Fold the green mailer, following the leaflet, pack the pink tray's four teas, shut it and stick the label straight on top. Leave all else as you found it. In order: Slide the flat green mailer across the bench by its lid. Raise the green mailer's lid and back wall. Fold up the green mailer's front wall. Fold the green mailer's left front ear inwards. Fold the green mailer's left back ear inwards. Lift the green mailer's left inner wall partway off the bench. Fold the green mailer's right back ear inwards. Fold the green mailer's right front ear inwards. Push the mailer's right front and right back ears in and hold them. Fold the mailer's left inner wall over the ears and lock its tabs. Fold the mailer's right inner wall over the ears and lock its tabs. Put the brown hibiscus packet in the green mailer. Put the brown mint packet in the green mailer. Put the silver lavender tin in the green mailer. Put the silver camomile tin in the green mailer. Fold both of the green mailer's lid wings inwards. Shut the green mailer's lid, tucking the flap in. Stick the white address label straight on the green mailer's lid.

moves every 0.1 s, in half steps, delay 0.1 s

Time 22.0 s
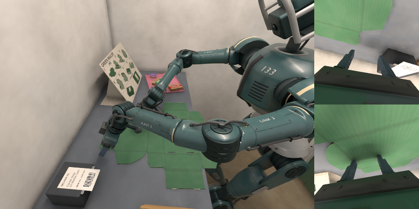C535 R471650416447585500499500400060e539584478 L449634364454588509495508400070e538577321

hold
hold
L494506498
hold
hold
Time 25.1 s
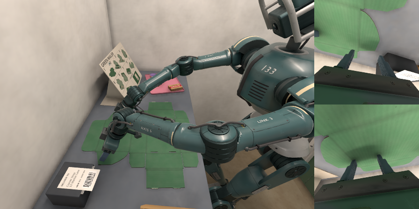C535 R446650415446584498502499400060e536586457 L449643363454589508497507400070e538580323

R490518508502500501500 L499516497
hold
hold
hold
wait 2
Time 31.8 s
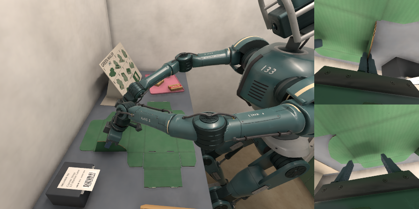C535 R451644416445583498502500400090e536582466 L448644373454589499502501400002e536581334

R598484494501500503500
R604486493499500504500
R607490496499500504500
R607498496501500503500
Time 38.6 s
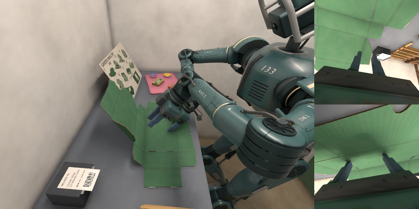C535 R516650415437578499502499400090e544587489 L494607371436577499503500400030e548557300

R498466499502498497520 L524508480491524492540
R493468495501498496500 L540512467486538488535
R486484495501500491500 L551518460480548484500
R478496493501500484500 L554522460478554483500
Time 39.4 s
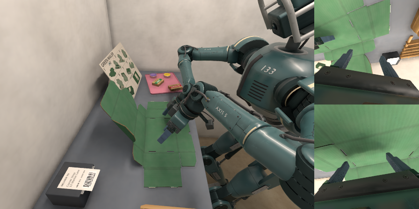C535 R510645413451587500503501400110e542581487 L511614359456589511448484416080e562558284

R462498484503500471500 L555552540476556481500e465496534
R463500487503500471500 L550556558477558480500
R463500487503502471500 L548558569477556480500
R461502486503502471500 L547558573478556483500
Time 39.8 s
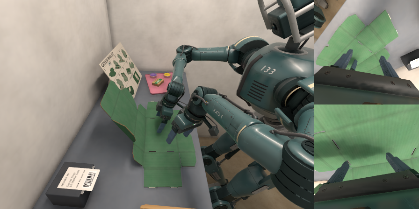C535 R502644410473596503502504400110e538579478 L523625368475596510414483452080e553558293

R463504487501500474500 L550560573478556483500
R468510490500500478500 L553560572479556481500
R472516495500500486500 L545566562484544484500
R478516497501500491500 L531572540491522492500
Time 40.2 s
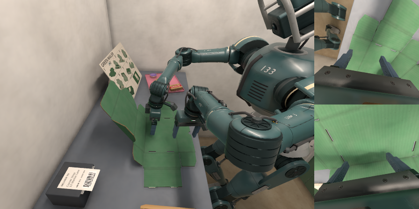C535 R495645407489599504503505400110e537580471 L532636381489599503401490487080e543561307

R484514499 L516568518e485534536
R491514499 L505550506
R499518502 L502534501
R502522504 L500524500
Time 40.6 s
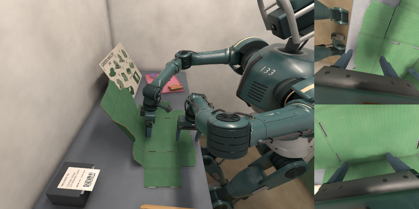C535 R492648407493600505503505400110e536582467 L537649387493600499400493497080e539568317

R507526505 L500520500
R508526506 L500518500
R508530506 L498516499
R508530506
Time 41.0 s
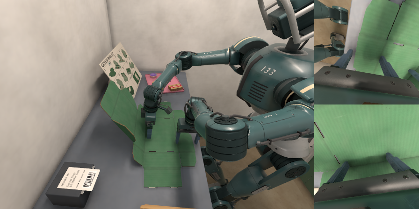C535 R492651407492600503502503400110e536583468 L537652387493600500400493497080e539570317

L498516499501500503500
hold
hold
L489508498
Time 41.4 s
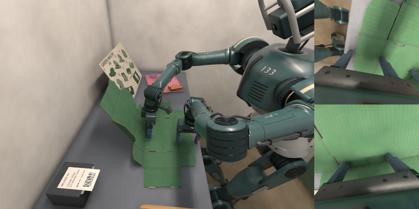C535 R492651407491600501502501400110e537584470 L537653387494600500400495497080e539570317

L482500495
L472500495
L469500496
L477498499
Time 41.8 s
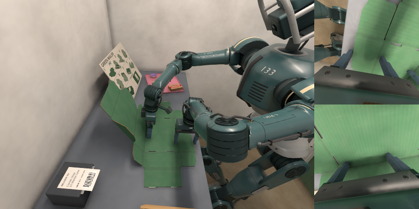C535 R492651407492600500502500400110e537584470 L535652386494600500400494497081e539570316

L477494499
L478484500
L480472501
L474460499
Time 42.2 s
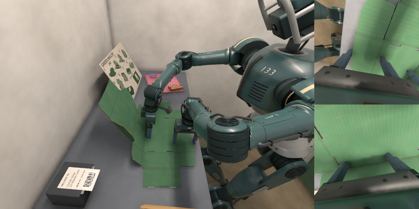C535 R492651407491600500501500400110e537584470 L534651386495600500400495498082e539569316

L467450499
L457446500e503462495
L454450500
L478462497505500506500
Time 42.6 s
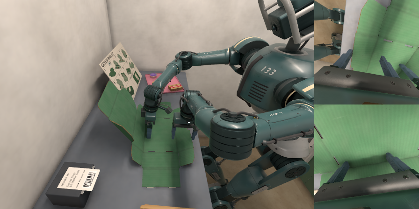C535 R492651407491600501501501400110e537583469 L530641386495600500400495498082e540563315

L510484492511500505500
L542520488513500502500
L551552489514500500500
L537568489514502500500
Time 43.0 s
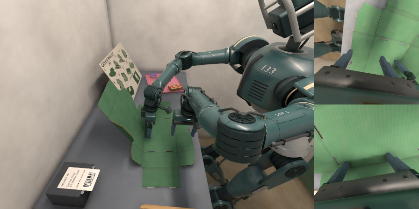C535 R492651407491600500501501400110e537583470 L534641384493600507400493498080e543566308

L512564489514502500500
L492540487514502500500
L479514488514500500500
L475480488513500502500
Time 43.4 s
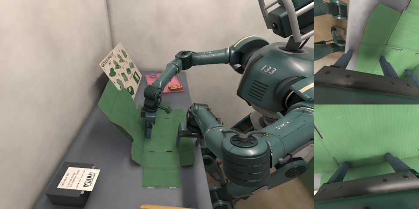C535 R492651407491600500501500400110e537583470 L536651382493598517400493498080e546572301

L476458489512500501500
Re499508487 L471448492507502500500e514468480
L461454497
L443460498500500500500
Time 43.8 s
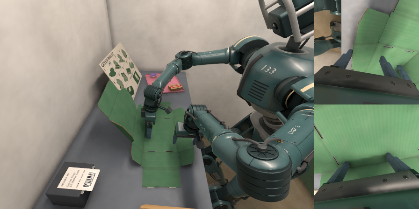C535 R492651407491600500501501400110e537583470 L531643380493597524400493499081e549567297

L426468498
L417482497
L423494499
L431508499
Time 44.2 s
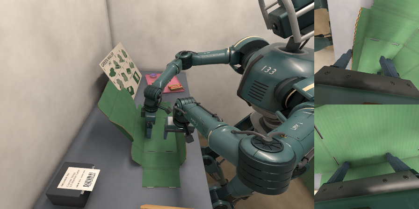C535 R492651407491600501501501400110e537583470 L520638380494597524400494499081e548566298

L436518498e486510520
Re500512486 L445530499e487512523
L455534498e486516520
L474528499e492516512
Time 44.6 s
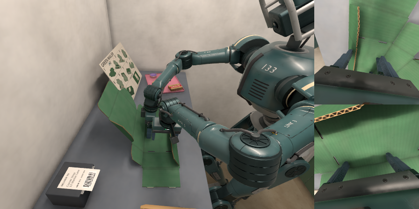C535 R492651407491600501501501400109e537584470 L507641380493597524400493498080e545569303

L491510499e499504502
L511488498e505486493
L532468500
L549458499
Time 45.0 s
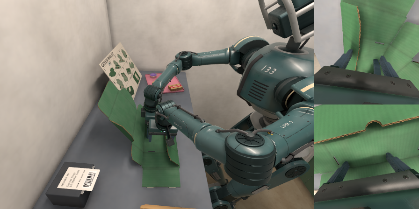C535 R492651407491600500501500400110e537584470 L507640380493597524400493498080e546567302

L557460498499498502460
L558468486500486500460
L557474473502476501460
L556478463501470503460
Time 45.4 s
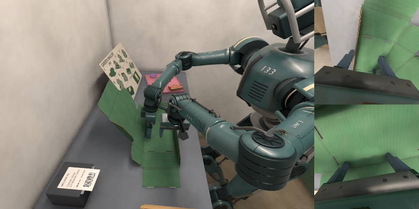C535 R492651407491600500501500400110e537584470 L519633378491597524401492492061e551563295

L559482463499468502460
L556482463500468500460
L552482466502470501461e536486464
L532488478502482501500
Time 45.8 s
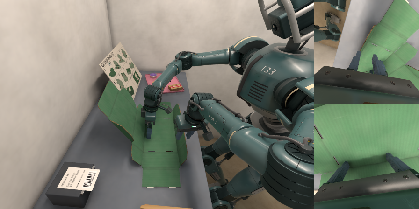C535 R492651407491600500501501400110e537584470 L530629371484596521404491472030e557561288

hold
hold
hold
L503508485506474495500
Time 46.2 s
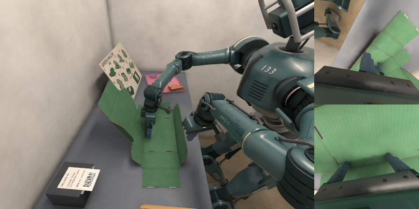C535 R492651407491600500501501400110e537584470 L534627369482596521407490465000e560560285

L507514468511446491500
L510518461515434489500
L509518462515434489500
L506520463517432490500
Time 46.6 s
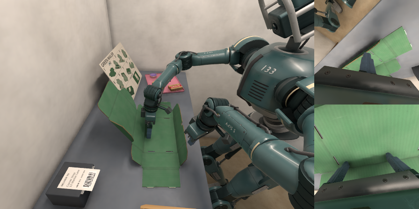C535 R492651407491600500501501400110e537584470 L535629364480596521421498438000e565563281

L506522466517432490500e539516475
L502530472515434489500
L498536482514436490500
L494540491514438490500
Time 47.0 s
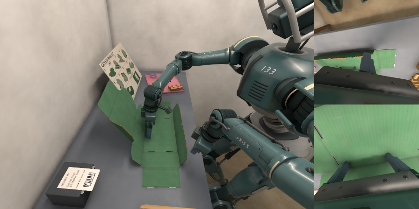C535 R492651407491600500501500400110e537584470 L537634357477595522459511409000e573566275

L492540502513446492500
L488540507509468494500
L483536508504488498500
L458514508503498499500e477500516
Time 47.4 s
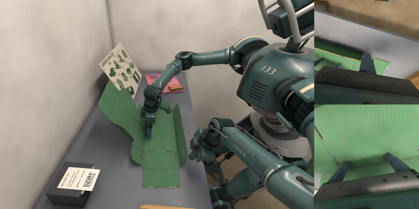C535 R492651407491600500501500400110e537584470 L535643356474594521495521402000e571572276

L433488510503502499500e472484517
L431480516504502501500
L444484525506502499500
L460484541507502500500
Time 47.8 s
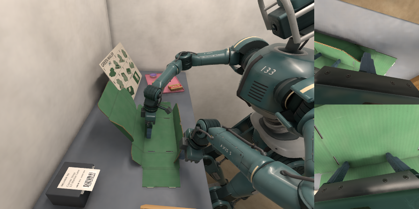C535 R492651407491600500501500400110e537584470 L524642359475594523495523403000e565570280

L470484552506502502500
L487486559506502502500
L503488560
L515492559506500499500
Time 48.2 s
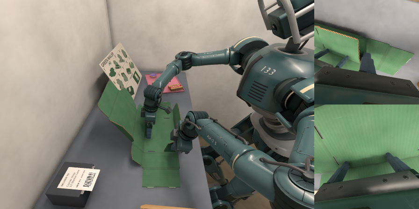C535 R492651407491600500501501400110e537584470 L519639368475593527494526404000e559570285

L522500556507502500500e473502532
L529510549
L532516541
L526516530
